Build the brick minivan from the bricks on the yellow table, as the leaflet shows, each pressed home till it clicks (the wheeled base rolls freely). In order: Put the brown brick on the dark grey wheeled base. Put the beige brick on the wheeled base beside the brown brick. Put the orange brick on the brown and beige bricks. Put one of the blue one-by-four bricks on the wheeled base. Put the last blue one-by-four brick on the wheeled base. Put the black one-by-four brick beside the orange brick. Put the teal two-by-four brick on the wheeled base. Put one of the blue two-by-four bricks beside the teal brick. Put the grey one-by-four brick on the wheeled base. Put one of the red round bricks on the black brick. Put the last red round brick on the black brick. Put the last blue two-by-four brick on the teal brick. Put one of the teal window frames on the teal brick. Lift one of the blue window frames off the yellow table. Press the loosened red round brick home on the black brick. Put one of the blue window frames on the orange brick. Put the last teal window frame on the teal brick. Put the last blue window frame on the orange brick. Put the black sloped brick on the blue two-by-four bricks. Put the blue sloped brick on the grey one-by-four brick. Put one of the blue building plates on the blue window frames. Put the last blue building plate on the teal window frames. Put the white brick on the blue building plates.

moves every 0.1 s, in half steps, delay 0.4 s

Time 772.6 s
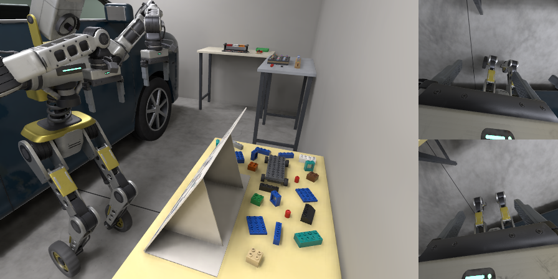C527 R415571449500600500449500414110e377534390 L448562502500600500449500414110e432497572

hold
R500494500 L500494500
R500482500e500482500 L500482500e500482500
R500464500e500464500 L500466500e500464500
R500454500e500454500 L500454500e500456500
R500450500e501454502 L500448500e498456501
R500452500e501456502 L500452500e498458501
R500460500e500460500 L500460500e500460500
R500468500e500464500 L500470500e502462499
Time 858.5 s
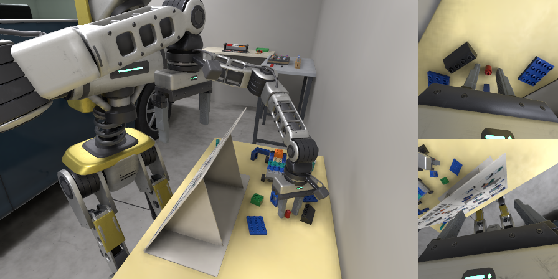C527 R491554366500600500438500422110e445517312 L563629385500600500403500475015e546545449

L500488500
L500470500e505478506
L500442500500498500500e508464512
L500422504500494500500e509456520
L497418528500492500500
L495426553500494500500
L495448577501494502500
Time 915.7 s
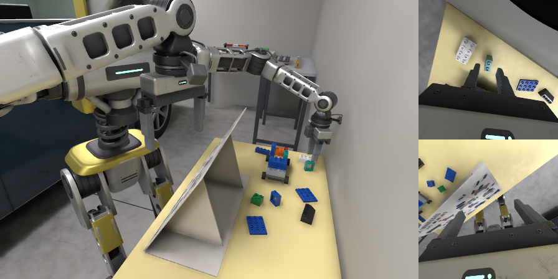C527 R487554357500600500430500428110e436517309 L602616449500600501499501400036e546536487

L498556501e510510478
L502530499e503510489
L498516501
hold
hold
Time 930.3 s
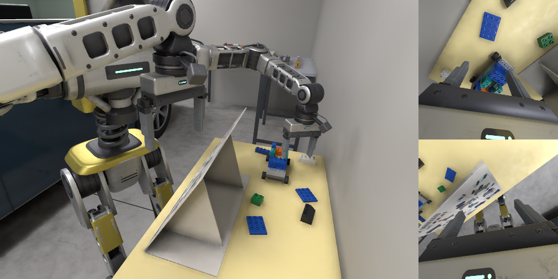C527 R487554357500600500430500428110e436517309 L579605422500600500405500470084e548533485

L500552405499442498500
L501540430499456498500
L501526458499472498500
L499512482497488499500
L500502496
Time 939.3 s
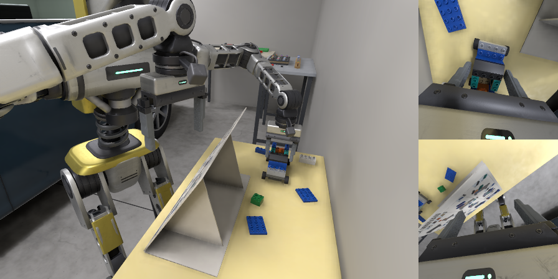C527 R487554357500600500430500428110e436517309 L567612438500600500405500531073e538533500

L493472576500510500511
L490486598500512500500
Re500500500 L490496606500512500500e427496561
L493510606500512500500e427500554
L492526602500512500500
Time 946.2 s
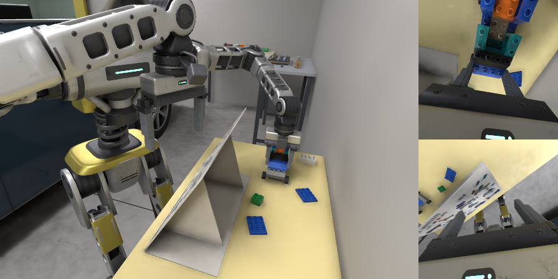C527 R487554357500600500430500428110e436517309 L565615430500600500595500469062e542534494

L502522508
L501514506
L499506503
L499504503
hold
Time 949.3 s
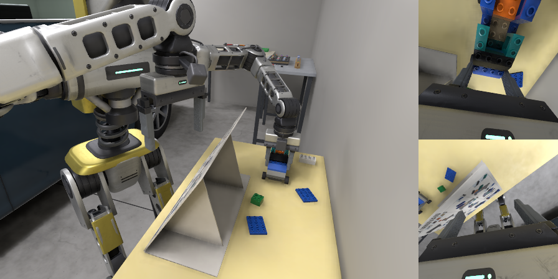C527 R487554357500600500430500428110e436517309 L565616430500600500595500469063e543534494

L510464482500518500500
L524470454501546502511
L538482434503562501500
L544492425500568500500
L555502431500570500500
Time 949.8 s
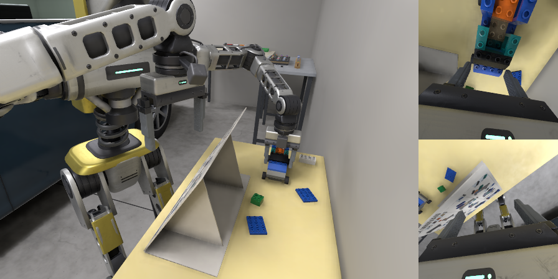C527 R487554357500600500430500428110e436517309 L565612430500600500595500468073e543533494

L564512446500572500500e524504430
L561532469499570498500e516506444
L550554490499566498500
L532558500500554500500
L522546501500538500500
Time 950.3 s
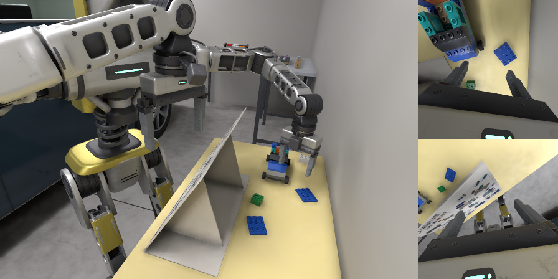C527 R487554357500600500430500428110e436517309 L577609413499600501559501420084e551535475

L512526500499522498500
L503510501
hold
L500500500500500500500
hold
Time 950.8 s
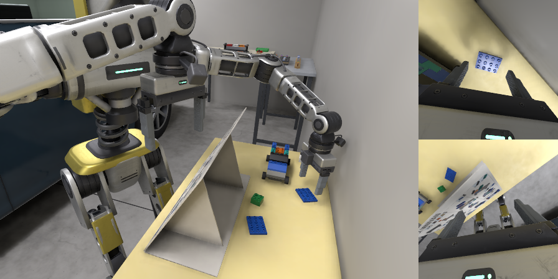C527 R487554357500600500430500428110e436517309 L588621410499600501514501401084e553539467

hold
L500516500
L500540500
L500544500
L498534501
L500518500
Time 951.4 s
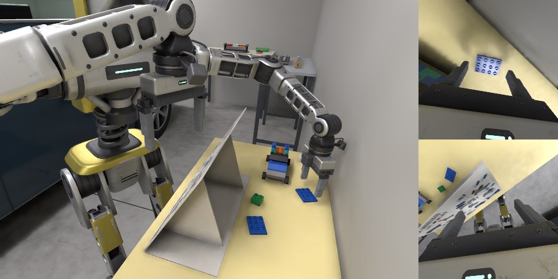C527 R487554357500600500430500428110e436517309 L588623410500600500512500401084e553540466

L500506500
hold
L500500500500500500466
hold
hold
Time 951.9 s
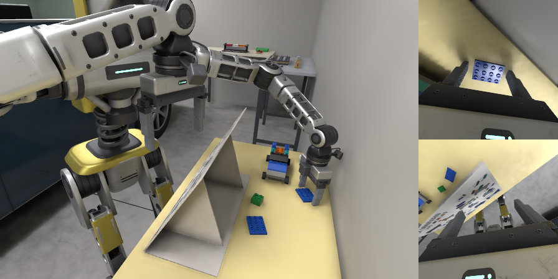C527 R487554357500600500430500428110e436517309 L587631410500600500512500401084e552543464

hold
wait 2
L500488500
L500470500500498500500
L500434500500480500500
L498404501500458500500
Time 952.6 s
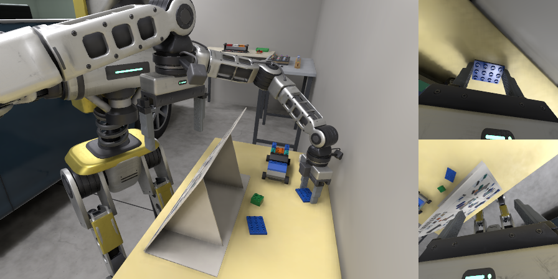C527 R487554357500600500430500428110e436517309 L588631410500600500512500401063e552543464

L495392515500448500500e497452539
L490396534500446500500
L479428568501444502500
L471464596501444502500
L466490612500444500500
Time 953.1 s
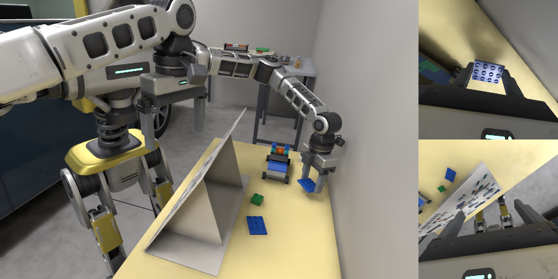C527 R487554357500600500430500428110e436517309 L587614410500600500533500406063e552535471

L466504615500444500500
L463512612501446502500
L467516605501450502500
L474514582501460502500
L482510557500472500500
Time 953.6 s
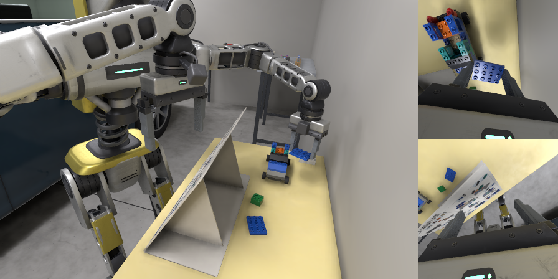C527 R487554357500600500430500428110e436517309 L580601433501600500576499435063e541531496

L491506528500486500500
L496502509
hold
L502500499500500500500
hold
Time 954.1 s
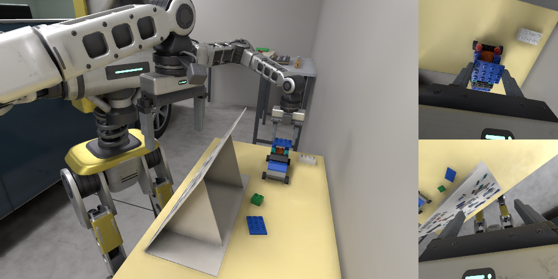C527 R487554357500600500430500428110e436517309 L573604456500600500595500468063e529530510

hold
hold
L500510500
L500518500
L500516500
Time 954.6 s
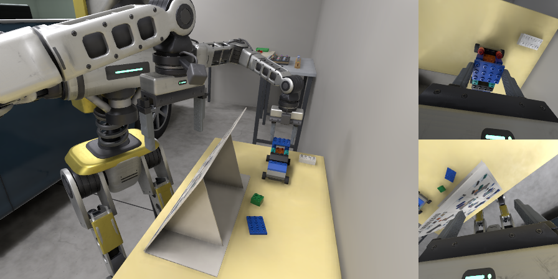C527 R487554357500600500430500428110e436517309 L573604456500600500595500469063e529530510

L500508500
L500504500
L500504500
L500506500
L500506500
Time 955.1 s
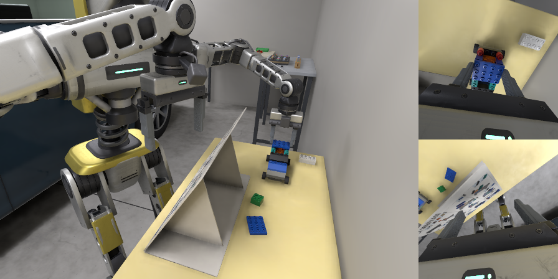C527 R487554357500600500430500428110e436517309 L573607456500600500595500469063e529531509

hold
hold
hold
L501518502
L501528502
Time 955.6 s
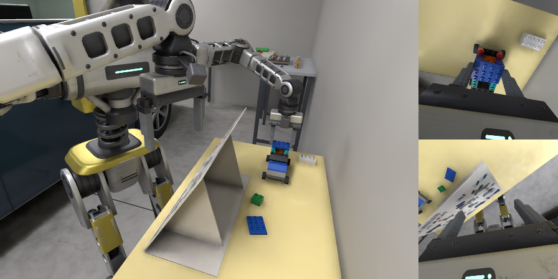C527 R487554357500600500430501428110e436517309 L573608456500600500595500469063e530531509

L501522502
hold
L502512503
L502504503
L501502502
hold
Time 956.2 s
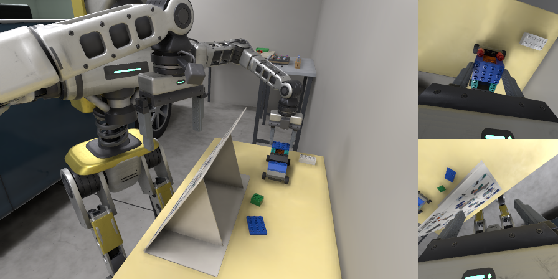C527 R486554357501600500430501428110e436517309 L573608456500600500595500469063e530531509

hold
hold
hold
hold
hold
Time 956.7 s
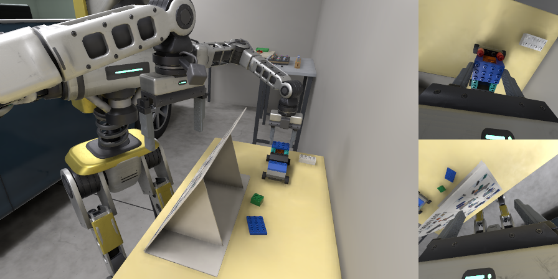C527 R487554357500600500430500428110e436517309 L573608456500600500595500469063e530531509

hold
L500500500500500500510
hold
hold
hold
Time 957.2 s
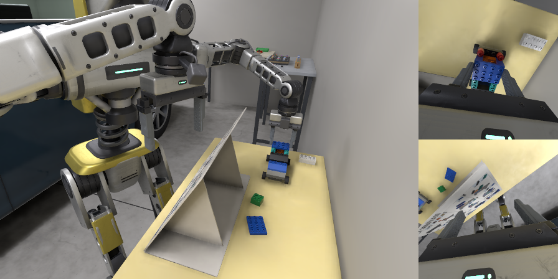C527 R487554357500600500430500428110e436517309 L573608456500600500595500469063e530531509

L500496500
L500484500
L506474487
L521472453
L534478420500500500511
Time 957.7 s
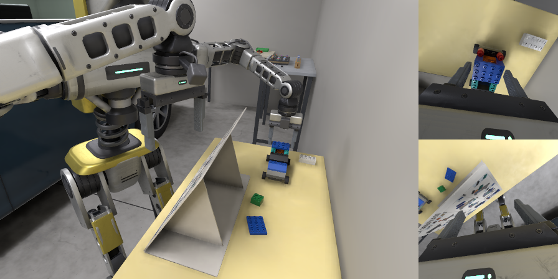C527 R487554357500600500430500428110e436517309 L573608456500600500595500469073e530531509

L541488404
L536496400e564502419
L520500396e555498417
L498500394
L472500401
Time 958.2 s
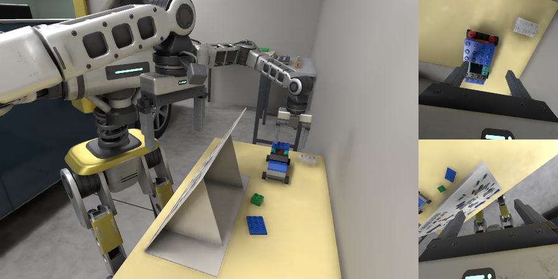C527 R487554357500600500430500428110e436517309 L580602441500600500595500469084e539532499

L454500413500508500500
L450500434500522500500
L455500450500534500500
L458502455500538500500
L459504457500538500500e509494472
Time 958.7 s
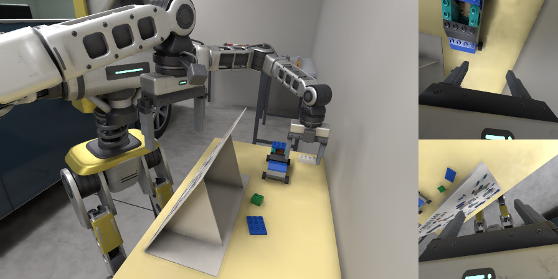C527 R487554357500600500430500428110e436517309 L577602414500600500594500466084e550532479

L457508458498538501500
L457512458498538501500
L460518459500538500500
L460522459500538500500
L460526459500538500500
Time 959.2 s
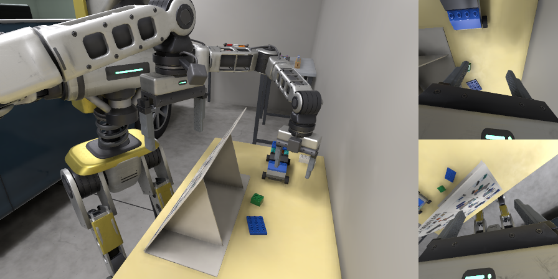C527 R487554357500600500430500428110e436517309 L564603401500600500577500437084e553532470

L463528461500538500500
L464530463500536500500
L464532463500536500500
L463534464500538500500
L464532463498538501500e497512455
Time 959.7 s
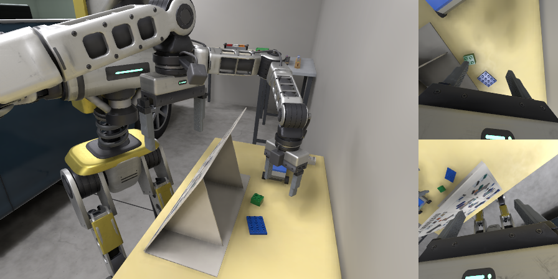C527 R487554357500600500430500428110e436517309 L553609390500600500549500413084e554535459

L464532463498538501500e495512452
L468530465500534500500
L476524475500526500500
L484514484500516500500
hold
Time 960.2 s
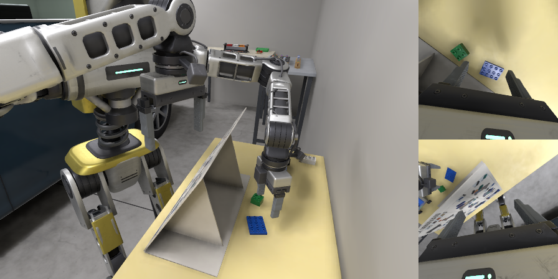C527 R487554357500600500430500428110e436517309 L544618379500600500515500401084e554539447

L499500498
L500500500
hold
L500508500
L500530500
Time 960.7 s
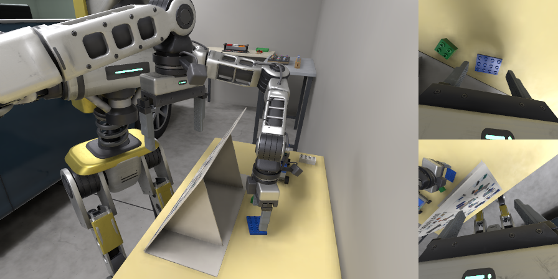C527 R487554357500600500430500428110e436517309 L540622375500600501502501400084e553541441

L498544501500498500500
L498538501
L500524500
L500512500
hold
hold
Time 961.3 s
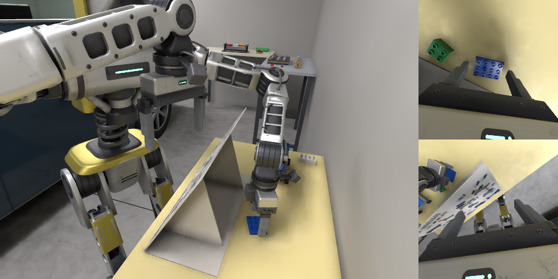C527 R487554357500600500430500428110e436517309 L540629375500600500503500400084e552545440

L500500500500500500467
hold
hold
hold
hold
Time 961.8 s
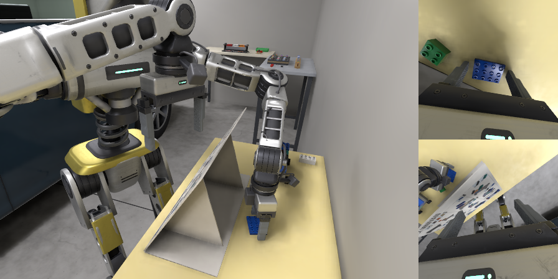C527 R487554357500600500430500428110e436517309 L540631375500600500503500400063e551546440

hold
L500488500
L505474504
L531464528500508500500e511472535
L557460557500518500500e514464564
L564456574498532501500
L557454582500548500500
